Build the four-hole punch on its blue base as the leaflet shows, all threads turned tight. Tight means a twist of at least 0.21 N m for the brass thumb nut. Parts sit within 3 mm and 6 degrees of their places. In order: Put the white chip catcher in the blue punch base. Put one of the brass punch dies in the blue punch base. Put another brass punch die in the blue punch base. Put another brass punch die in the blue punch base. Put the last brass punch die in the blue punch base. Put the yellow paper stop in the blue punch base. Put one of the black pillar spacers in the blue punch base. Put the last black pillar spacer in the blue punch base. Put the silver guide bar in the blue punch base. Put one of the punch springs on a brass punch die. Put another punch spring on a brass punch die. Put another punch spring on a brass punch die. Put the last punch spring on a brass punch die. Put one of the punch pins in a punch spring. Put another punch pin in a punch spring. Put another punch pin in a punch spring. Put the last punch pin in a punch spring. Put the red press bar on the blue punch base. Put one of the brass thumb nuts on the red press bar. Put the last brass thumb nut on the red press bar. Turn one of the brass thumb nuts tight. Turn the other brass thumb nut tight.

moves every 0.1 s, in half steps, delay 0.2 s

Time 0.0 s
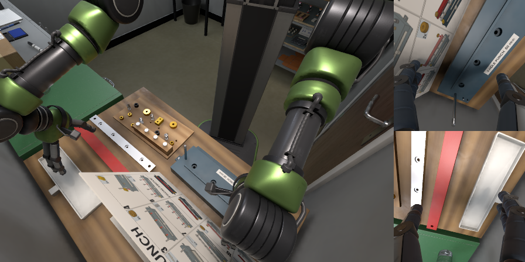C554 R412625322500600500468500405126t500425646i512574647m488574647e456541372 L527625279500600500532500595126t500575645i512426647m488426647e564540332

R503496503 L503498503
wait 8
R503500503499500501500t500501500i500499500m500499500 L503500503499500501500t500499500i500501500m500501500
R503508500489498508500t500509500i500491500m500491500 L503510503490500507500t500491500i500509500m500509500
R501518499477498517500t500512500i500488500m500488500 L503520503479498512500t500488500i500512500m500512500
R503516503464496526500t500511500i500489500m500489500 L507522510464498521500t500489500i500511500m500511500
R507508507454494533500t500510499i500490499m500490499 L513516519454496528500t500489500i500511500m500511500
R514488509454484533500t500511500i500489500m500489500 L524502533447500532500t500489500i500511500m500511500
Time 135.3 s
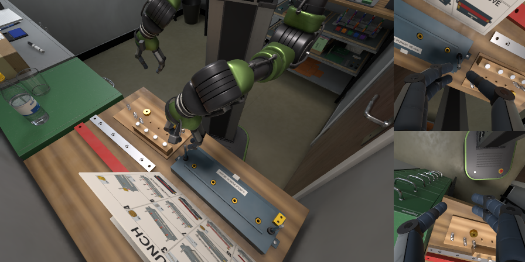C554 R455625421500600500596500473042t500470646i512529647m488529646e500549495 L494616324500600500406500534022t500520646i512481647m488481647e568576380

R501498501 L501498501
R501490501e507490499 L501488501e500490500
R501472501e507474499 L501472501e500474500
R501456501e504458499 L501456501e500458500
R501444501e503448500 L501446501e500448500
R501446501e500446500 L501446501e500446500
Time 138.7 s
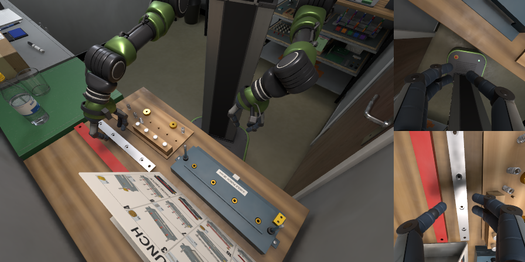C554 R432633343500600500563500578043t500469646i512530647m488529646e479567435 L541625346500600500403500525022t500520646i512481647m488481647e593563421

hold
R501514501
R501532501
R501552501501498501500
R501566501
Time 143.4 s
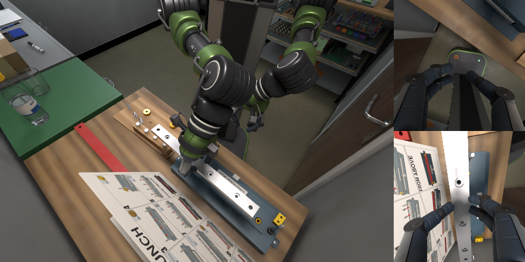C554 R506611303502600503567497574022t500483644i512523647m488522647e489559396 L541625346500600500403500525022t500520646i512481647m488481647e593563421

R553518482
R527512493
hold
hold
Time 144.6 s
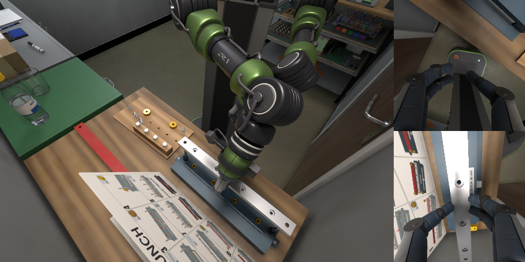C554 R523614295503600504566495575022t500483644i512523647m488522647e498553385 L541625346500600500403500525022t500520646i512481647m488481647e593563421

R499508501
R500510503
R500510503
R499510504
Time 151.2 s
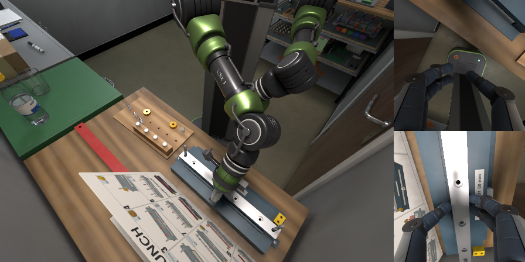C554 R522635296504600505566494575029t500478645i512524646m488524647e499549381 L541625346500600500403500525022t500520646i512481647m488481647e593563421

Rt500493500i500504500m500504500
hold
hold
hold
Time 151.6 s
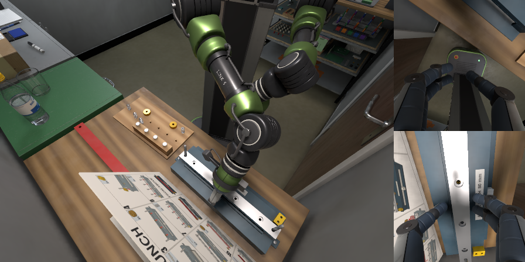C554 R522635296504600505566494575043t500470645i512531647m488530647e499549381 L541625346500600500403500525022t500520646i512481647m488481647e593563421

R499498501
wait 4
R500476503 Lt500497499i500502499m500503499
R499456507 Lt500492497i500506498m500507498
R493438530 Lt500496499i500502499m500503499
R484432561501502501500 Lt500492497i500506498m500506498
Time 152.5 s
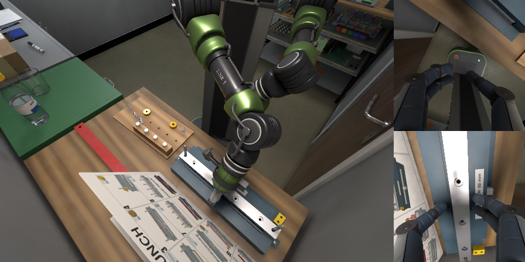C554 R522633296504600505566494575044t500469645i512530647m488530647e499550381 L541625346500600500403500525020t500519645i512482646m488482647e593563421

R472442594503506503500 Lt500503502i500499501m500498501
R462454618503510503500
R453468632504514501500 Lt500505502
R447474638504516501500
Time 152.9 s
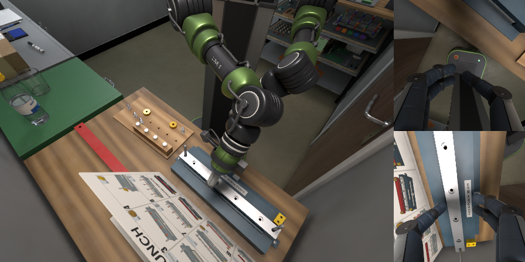C554 R520624305503600505568494573044t500469645i512530647m488530647e495556391 L541625346499600500403500525011t500514644i512485645m488486646e593563421

R440480636504520501500 Lm500499500
R436482635504522501500
R432484634503524503500
R428484632501526501500 L497500503
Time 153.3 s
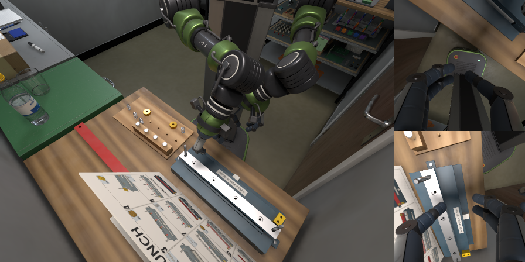C554 R511619327503600506574493567044t500469645i512530647m488530647e487564410 L541625346500600500403500525017t500518645i512484646m488484646e593563421

R423486631501530501500 L480502505500502497500
R421488628500532500500 L457504508500506497500
R418490625500534500500 L425512512500504494500
R416492623500534500500 L398522513500502494500
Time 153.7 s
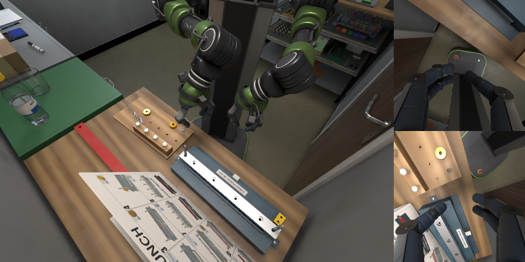C554 R500617348504600506584493555044t500469645i512530647m488530647e478567430 L540625347500600500403500526017t500518645i512484646m488483646e594563420

R415494622499538501500 L380526517500492494500
R414496621499540501500 L370522518499484496500
R412500619497542503500 L364516521497480497500
R414502621499542504500 L361512524497480500500
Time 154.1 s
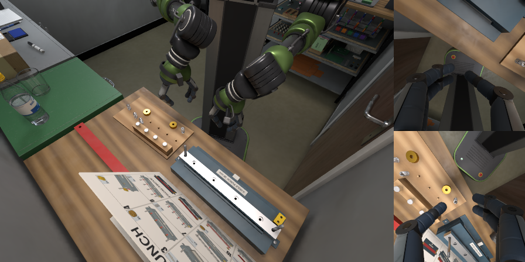C554 R486616367505600505593494537044t500469645i512530647m488530647e470565450 L524629348504600500403504525017t500518645i512484646m488483646e594565411

R415508622499544504500 L364510527
R418510622499544504500 L371510525
R421516622497546506500 L395516521
R426520625497546506500 L426520516
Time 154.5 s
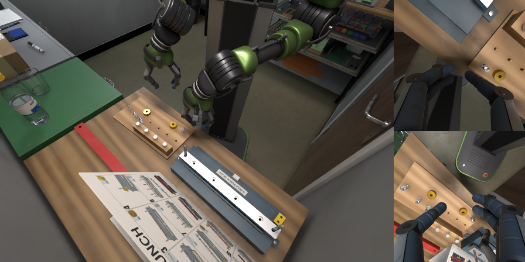C554 R471617387505600502599495513044t500469645i512530647m488530647e468558470 L501631352506600499401506516017t500518645i512484646m488483646e588567400

R433528626499546507500 L459516509
R445532627500542506500 L483508505
R461534608500534506500
R476530585501526504500 L501500501
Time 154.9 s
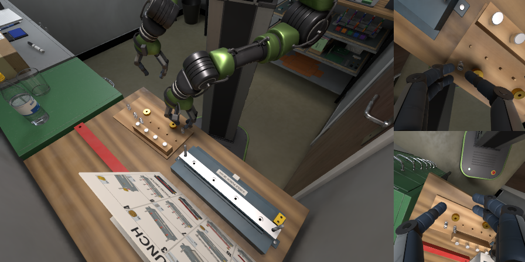C554 R459620407502600500599498488044t500469645i512530647m488530647e479548487 L489634354505600499401505515017t500518645i512484646m488483646e579567394

R489520552
L500500500500502500500
L500500500
hold
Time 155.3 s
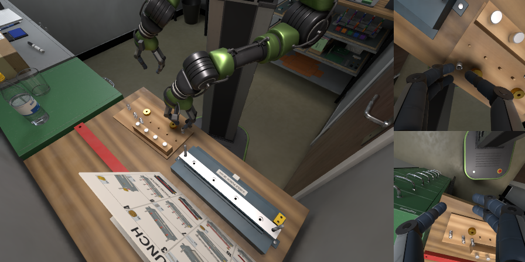C554 R455625420501600500597499474044t500469645i512530647m488530647e500542491 L489634355505600499401505515017t500518645i512484646m488483646e578567394

hold
hold
hold
hold
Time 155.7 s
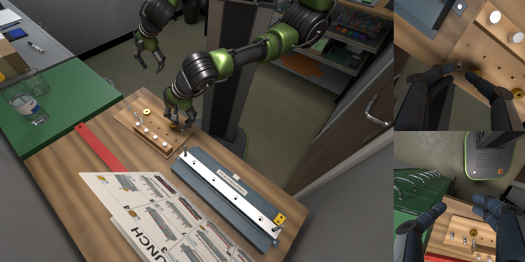C554 R454625421500600500596500474044t500469645i512530647m488530647e502541491 L489634355505600499401505516017t500518645i512484646m488483646e578567394

R503500497
hold
hold
hold
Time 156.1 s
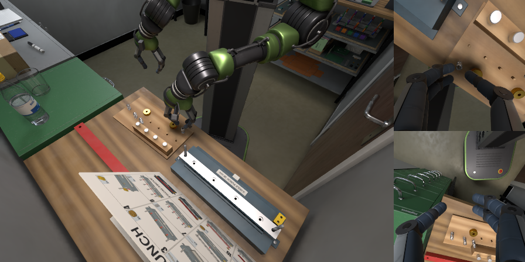C554 R455625420500600500596500474044t500469645i512530647m488530647e501541491 L489634355505600499401505516017t500518645i512484646m488483646e578567394

hold
L500516500500498500500
L497532500
L497542500
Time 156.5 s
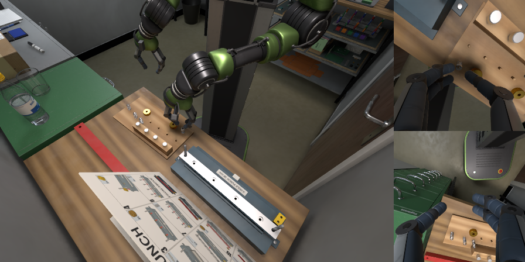C554 R455625420500600500596500474044t500469645i512530647m488530647e500541492 L489634355505600499401505516017t500518645i512484646m488483646e578567394

L499540499
L500528500
hold
hold
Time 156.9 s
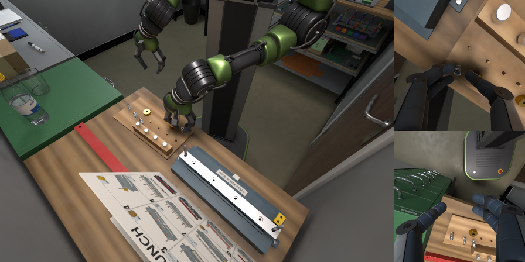C554 R455625420500600500596500474044t500469645i512530647m488530647e500541492 L488641355505600499401505515017t500518645i512484646m488483646e577567393

hold
hold
Lt500495500i500504500m500505500
hold
Lt500495500i500504500
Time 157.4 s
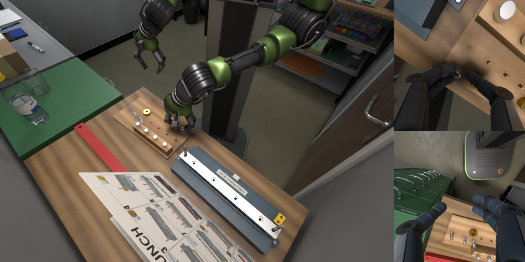C554 R455625420500600500596500474044t500469645i512530647m488530647e500541492 L488642355505600499401505515017t500518645i512484646m488483646e577567393

Lt500495500i500504500m500505500
Lt500495500i500504500m500505500
Lt500495500i500504500m500505500
Lt500500499i500505500m500500499
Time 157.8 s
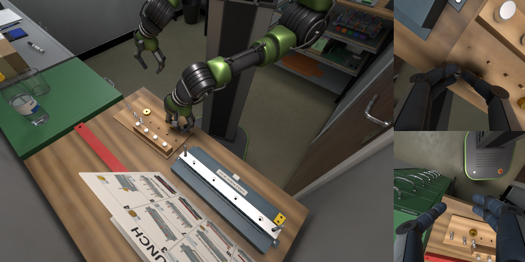C554 R455625420500600500596500474044t500469645i512530647m488530647e500541492 L488642355505600499401505515006t500512646i512488646m488489647e577567393

Lt500501500i500505500m500499500
Li500506500
Lt500497499i500501499m500502499
L503496500i500499499m500503499
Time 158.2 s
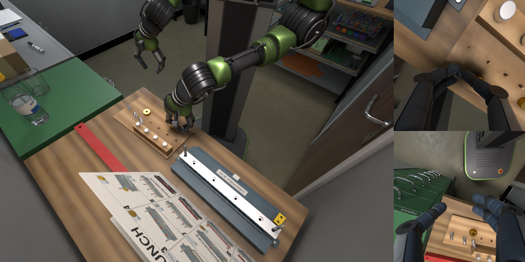C554 R455625420500600500596500474044t500469645i512530647m488530647e500541492 L488642355505600499401505515004t500511646i512491647m488490647e577567393

L504486499t500495499m500504499
L516478487500496500500
L534472469500490500500t500497499i500501500m500503499
L556470448500484500500i500502500
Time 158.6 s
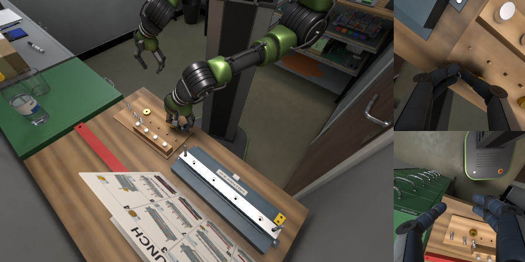C554 R455625420500600500596500474044t500469645i512530647m488530647e500541492 L489641354505600499401505515002t500510646i512491646m488490647e577567393

L574470430500480500500
L587472418500478500500
L590472409500476500500
L592474405499474499500
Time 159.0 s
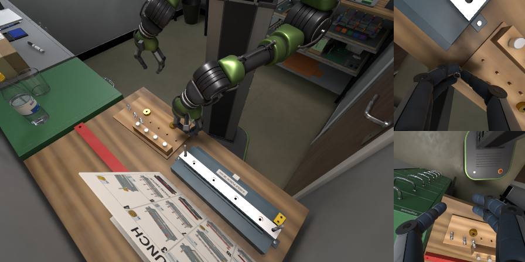C554 R455625420500600500596500474044t500469645i512530647m488530647e500541492 L497636346505600500400505506002t500510645i512491647m488490647e581567395

L589474402499476499500
L585474398499476499500
L580474396499478499500
L575474391499480499500
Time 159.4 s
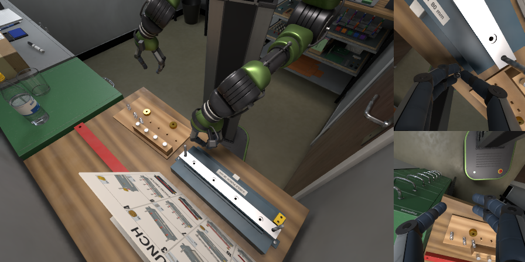C554 R455625420500600500596500474044t500469645i512530647m488530647e500541492 L512632330505600501400505493002t500510645i512492647m488490647e583567397

L572476388499480499500
L568478386499482499500
L566480385499482499500
L564482382499482499500
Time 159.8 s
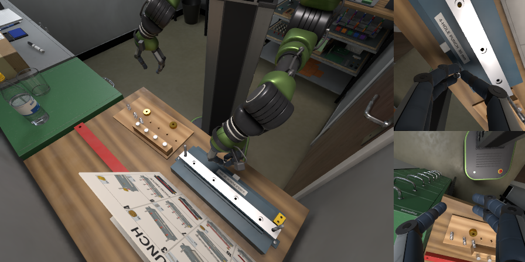C554 R455625420500600500596500474044t500469645i512530647m488530647e500541492 L524628313504600501402505481002t500510645i512492647m488490647e580567392

L564486382500482500500
L564488382500484500500
L564492385499484499500
L556498400499486499500
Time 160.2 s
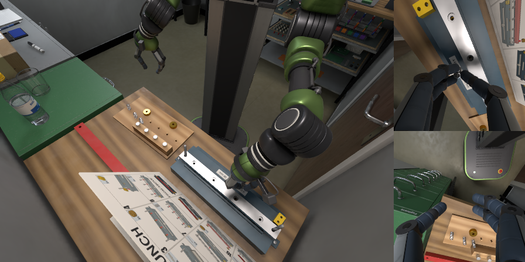C554 R455625420500600500596500474044t500469645i512530647m488530647e500541492 L535625293504600501404505471002t500510645i512492647m488490647e577566381

L543508424499488499500
R501500501 L529510452
L516508476
hold
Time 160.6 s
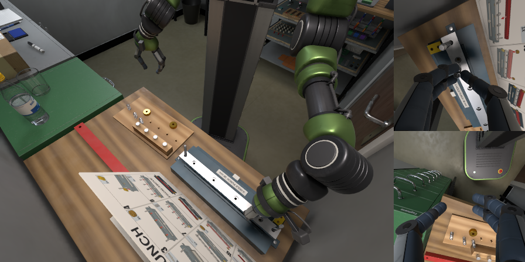C554 R455625420500600500596500474044t500469645i512530647m488530647e500541492 L543626278505600502407505464002t500510645i512492647m488490647e576562368

hold
hold
hold
L500504503492500497500
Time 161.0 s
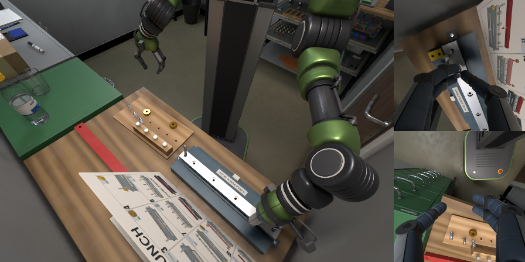C554 R455625420500600500596500474044t500469645i512530647m488530647e500541492 L544626276505600502407505463002t500510645i512492647m488490647e576562365

L500508503484500496500
L499510504482500496500
L500510506483500497500
L499506504
L500506503
